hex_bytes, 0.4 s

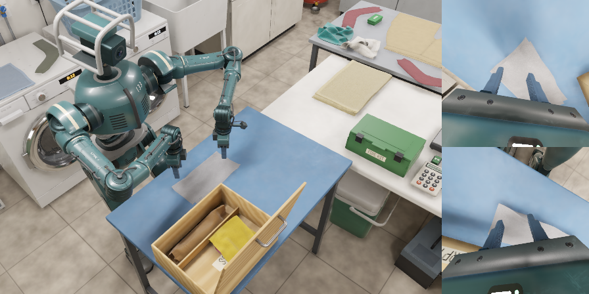R -220 1205 1046, 2 100 -1, 7 1 100, 50. L -28 1205 1150, 0 100 -1, -4 -1 -100, 50. Base. Camera 2084, -3 72 70, 100 4 0

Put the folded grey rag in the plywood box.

7698967F18247DDB4A8B685792E7F38127CDB6E8C1800800800
